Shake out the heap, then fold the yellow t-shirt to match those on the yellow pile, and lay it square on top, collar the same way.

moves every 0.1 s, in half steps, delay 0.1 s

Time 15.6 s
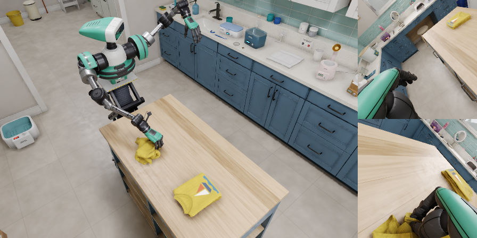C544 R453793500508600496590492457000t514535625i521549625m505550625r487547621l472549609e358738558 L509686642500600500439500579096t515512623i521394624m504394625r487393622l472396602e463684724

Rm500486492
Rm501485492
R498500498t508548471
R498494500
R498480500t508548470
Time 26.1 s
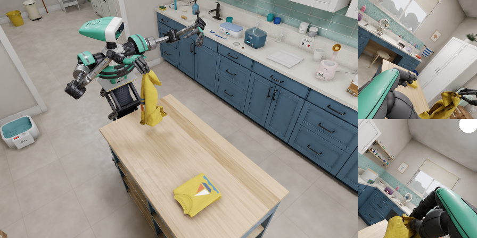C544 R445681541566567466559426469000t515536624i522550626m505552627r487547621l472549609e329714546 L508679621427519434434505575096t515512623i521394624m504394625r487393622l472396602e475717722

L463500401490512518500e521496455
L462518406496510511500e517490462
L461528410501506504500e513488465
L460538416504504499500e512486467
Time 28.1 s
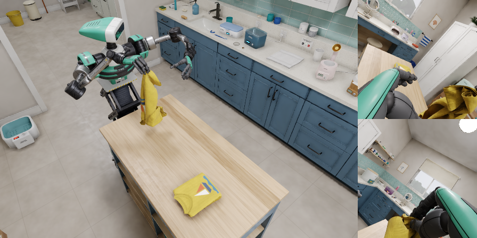C544 R445681540566567466559426469000t515536624i522550626m505552627r487547621l472549609e329714546 L486705570424526441439500579096t515512623i521394624m504394625r487393622l472396602e481703698

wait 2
R498498500500498500500 L498500500t500496501i500504501m500504500r500505500l500503502
R498498500500494500500 L496498501t500490501i500510501m500510500r500510500l500507504
R498500498500490500500 L496498499500502500500t500489501i500512501m500512500r500512500l500509505
R496500499500486500500 L493496497t500488500i500512500m500512500r500512500l501510504e503510495
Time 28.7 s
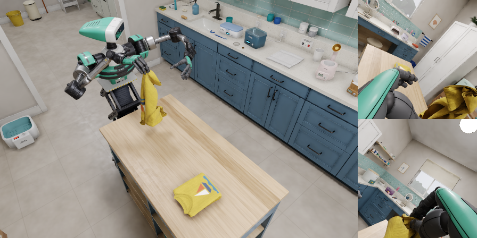C544 R445680541566567467560426470000t515536624i522550626m505552627r487547621l472549609e329714546 L486705570424526441439500579093t515507624i521400626m504399625r488399622l472399604e481703698

R494500499500484500500 L493496497500504498500t500488500i500511500m500512500r500512500l501510503
R494498499500482500500 L491496498t500494500i500502500m500502500r500506500l500505502
R494498499500478500500 L489494496500504498500t501477499i500511500m500506500r500504500l500504501
R494500499500474500500 L487494497502504500500t500499500i500500499m500501500e502504491
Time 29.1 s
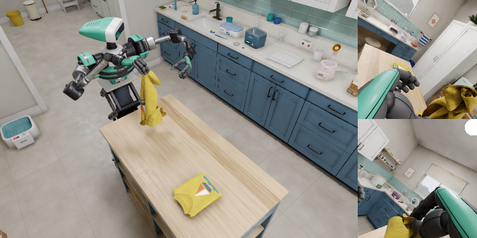C544 R444681540569567474563426477000t515536624i522550626m505552627r487547621l472549609e326716546 L484704570423526442440500580065t515493624i521413626m504412625r488413622l473411609e482704697

R493500497500472500500 L487494497502506500500t501482497i500510499m500508499e502506491
R493500497500474500500 L489496496t499508500i500498500m500501500e503508493
R493498497500474500500 L489496496500506498500
R493500497500474500500 L489496496
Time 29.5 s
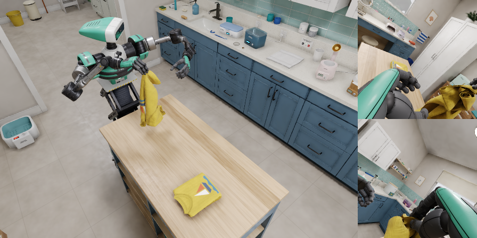C544 R443681541573567488566426489000t515536624i522550626m505552627r487547621l472549609e323717546 L482703569421527445443500582046t516480624i521420625m504417625r488415622l473413609e482705695

R494498499500474500500 L489494496500504498500
R494498499500474500500 L487494497502506500500e502506491
R494498499500472500500 L487496497502506500500e502510491
R496498499500472498500 L487496497500504498500e502506491
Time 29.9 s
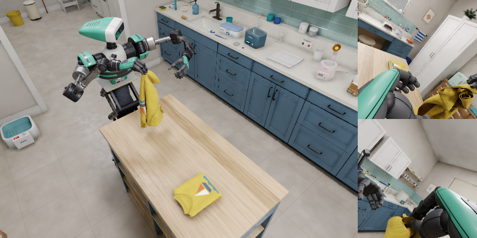C544 R441681541574567501567426501000t515537624i522550626m505552627r487547621l472549609e325719546 L479702568419528448446500584059t515490624i521416625m504415625r488415622l473413609e482705694

R496500499502474500500 L487496497500504498500e502504491
R495498497500474500500 L489492496500506500500e502504489
R494498499500474500500 L489496496502506500500e502502487
R496500499500474500500 L487496497e504506489
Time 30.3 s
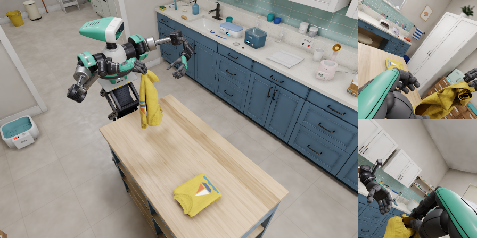C544 R440680541573567515565426514000t515537624i522550626m505552627r487547621l472549609e330721546 L477701567418529451449500586059t515490624i521416625m504415625r488415622l473413609e483706692

R495500497500474500500 L487494495500504498500
R496500499500474500500 L487494497500506498500
R496498499500474500500 L489494496
R496498499500474502500 L489496496500504500500e502506489
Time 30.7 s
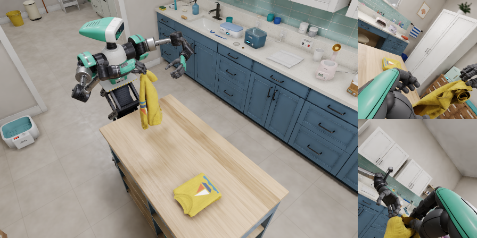C544 R439681541569567529562425526000t515537624i522550626m505552626r487547621l472549609e336721547 L474701566416530454452500588059t515490624i521416625m504415625r488415622l473413609e483707690

R496498499500476500500 L489496496500504500500
R496500499500480500500 L491498496502504500500
R498496498498482500500 L491492498500504498500
R496498501498486502500 L492496500500504498500
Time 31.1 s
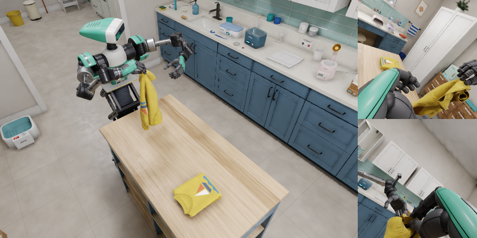C544 R438681541563567540556425536000t515537624i522550626m505551626r487547621l472549609e343719548 L472700565415530457455500589059t515490624i521416625m504415625r488415622l473413609e483708688

R496498501500490500500e511488506 L494496499e502516491
R498500500500492500500e507486505 L496498499e500518490
hold
R500498500
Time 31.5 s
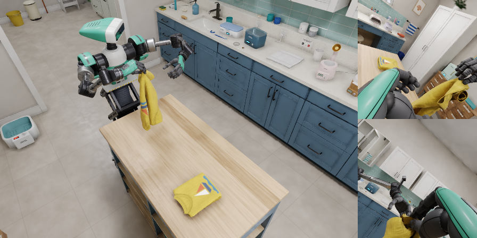C544 R438681541559567545553426540000t516537624i522550626m505551626r487547621l472549609e347715550 L471700565415531458456500590059t515490624i521416625m504415625r488415622l473413609e483710686

hold
hold
hold
hold
hold
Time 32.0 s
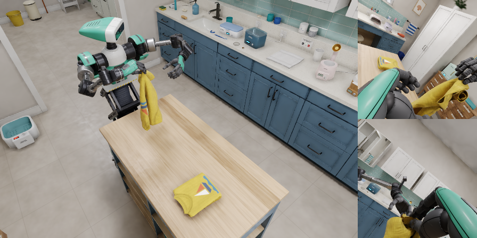C544 R438681541559567545553426541000t516537624i522550626m505551626r487547621l472549609e347715550 L471700565415531458456500590059t515490624i521416625m504415625r488415622l473413609e483710686

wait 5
L491496498502500498500t500497500i500503500m500503500r500503500l500503500
L480492492503500495500t500495500i500505500m500505500r500505500l500505500
L466490484503500493500i500505500m500505500r500505500
L455488479504500491500t500496500i500505500m500505500r500505500l500504500
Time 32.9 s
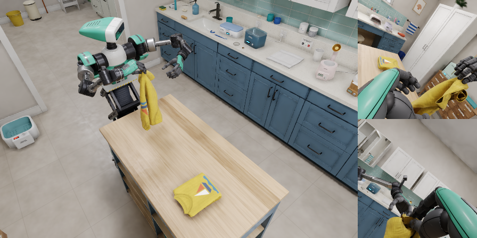C544 R438681541559567545553426541000t516537624i522550626m505551626r487547621l472549609e347715550 L469699564415533459456500590052t515487624i521420625m504419625r488418622l473418609e483709686

L450492478506500491500t501497500i500502500m500501500r500504500l500503500
L450492476504500491500t502480497i500510499m500505499
L452498477503500493500t500498500i500502500m500501500
L452502477i500499500m500501500
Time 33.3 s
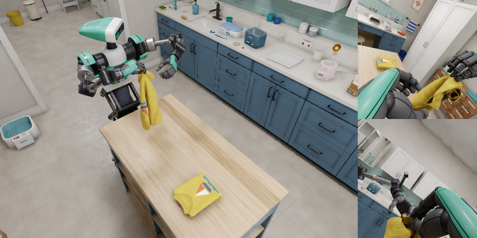C544 R438681541559567545553426541000t516537624i522550626m505551626r487547621l472549609e347715550 L459697559417540460456500590034t516475624i521428625m504424625r488423622l473421609e482705682

L454508477i500496500
L455510479e494484483
L464508483e495484485
L473506489t500501500e496490493
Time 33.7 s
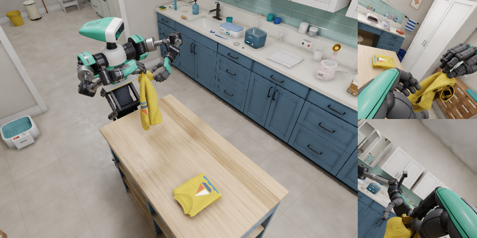C544 R438681541559567545553426541000t516537624i522550626m505551626r487547621l472549609e347715550 L450699554418541460456500590043t515482624i521424625m504424625r488423622l473421609e482703678

L487504495e499498494
Le500500498
L500500500
hold
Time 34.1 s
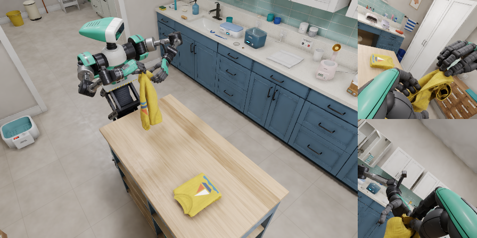C544 R438681541559567545553426541000t516537624i522550626m505551626r487547621l472549609e347715550 L447700553418541460456500590044t515483624i521424625m504424625r488423622l473421609e481702677

hold
Lt500495500i500504500m500505500r500505500l500504500
hold
Lt500495500i500504500m500505500r500505500l500504500
Lt500496500i500504500m500505500r500505500l500505500
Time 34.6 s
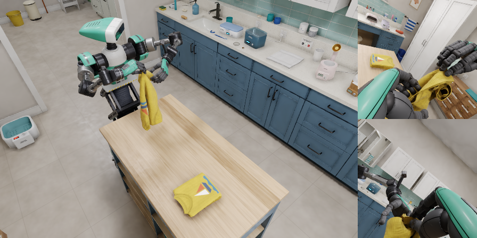C544 R438680541559567545553426541000t516537624i522550626m505551626r487547621l472549609e347715550 L447700553418541460456500590037t515479624i521427625m504427625r488427622l473424609e481702677

Lt500496500i500504500m500505500r500505500
Lt500496500i500504500m500505500r500505500l500505500
Lt500495500i500504500m500505500r500505500l500505500
Lt500495500i500504500m500505500r500505500l500505500
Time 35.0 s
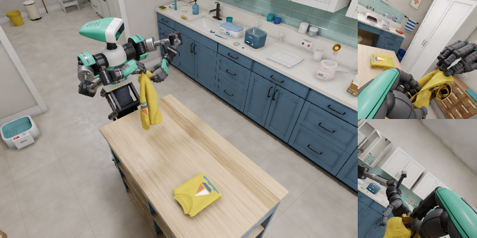C544 R438681541559567545553426541000t516537624i522550626m505551626r487547621l472549609e347715550 L447700553418541460456500590027t515475625i521432625m504433625r488433622l473429609e481702677

Lt500495500i500504500m500505500r500505500l500505500
Lt500495500i500504500m500505500r500505500l500505500
Lt500495500i500504500m500505500r500505500l500505500
Lt500495500i500504500m500505500r500505500l500505500
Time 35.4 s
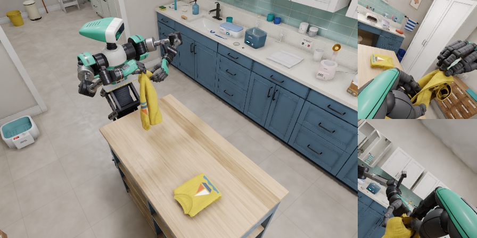C544 R438681541559567545553426541000t516537624i522550626m505551626r487547621l472549609e347715550 L447700553418541460456500590015t515468625i521437625m504440625r488439622l472436609e481702677

Lt500495500i500504500m500505500r500505500l500505500
Lt500495500i500505500m500505500r500505500l500505500
Lt500495500i500505500m500505500r500505500l500506500
Lt500495500i500505500m500505500r500506500l500506500
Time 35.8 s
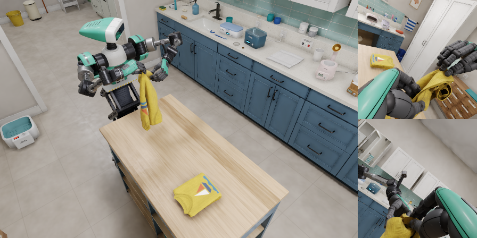C544 R438681541559567545553426541000t516537624i522550626m505551626r487547621l472549609e347715550 L447700553418541460456500590003t515462625i521442625m504446625r488446622l472443609e481702677

Lt500494500i500505500m500505500r500506500l500506500
Lt500493499i500506499m500505499l500505500
Lt500492499i500507499
Lt500497498i500507498
